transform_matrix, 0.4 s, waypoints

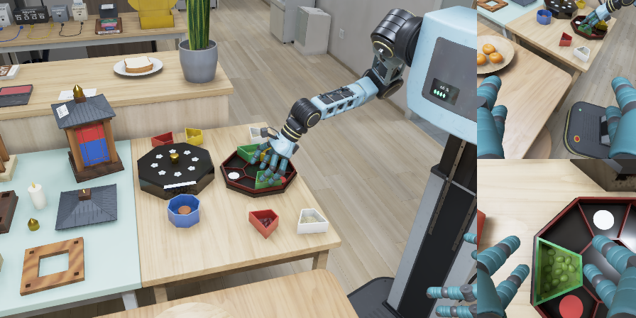R 348 -396 874, 54 -16 -82, -29 -96 0, 75, tips 19 -46 131, 19 45 131, -19 39 132, -19 -40 132. L 422 236 1096, 11 -83 -54, -96 -22 15, 112, tips 19 66 131, 19 -66 131, -19 -66 131, -19 66 131. Base. Camera 944 403 1611, -44 -69 -57, -84 54 0
right matrix: 0.789 -0.285 0.544 0.348 -0.235 -0.958 -0.162 -0.396 0.567 0.000 -0.824 0.874; gripper: 0.075; thumb: 0.019 -0.046 0.131; index: 0.019 0.045 0.131; middle: -0.019 0.039 0.132; ring: -0.019 -0.040 0.132
left matrix: 0.249 -0.963 0.106 0.422 -0.507 -0.222 -0.833 0.236 0.825 0.154 -0.543 1.096; gripper: 0.112; thumb: 0.019 0.066 0.131; index: 0.019 -0.066 0.131; middle: -0.019 -0.066 0.131; ring: -0.019 0.066 0.131
base: 0.000 0.000 0.000

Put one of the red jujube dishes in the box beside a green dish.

right matrix: 0.884 0.214 0.415 0.371 0.196 -0.977 0.086 -0.353 0.424 0.005 -0.906 0.887; index: 0.019 0.046 0.131; middle: -0.019 0.045 0.132; ring: -0.019 -0.046 0.131
left matrix: 0.248 -0.963 0.106 0.422 -0.507 -0.223 -0.833 0.236 0.825 0.153 -0.543 1.096
